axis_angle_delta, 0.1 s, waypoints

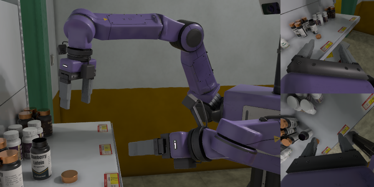R 507 -462 1277, 2 -15 -99, -100 -6 -1, 70. L 531 -196 1211, 0 -94 -34, -94 11 -31, 82. Camera 1013 134 1475, -79 -57 -22, -59 81 1

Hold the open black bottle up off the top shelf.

right position: 5.5 0.3 -2.0; rotation: -0.09 -0.05 0.99 32.2
left position: 3.7 -5.2 -2.5; rotation: -0.63 0.43 0.64 29.7
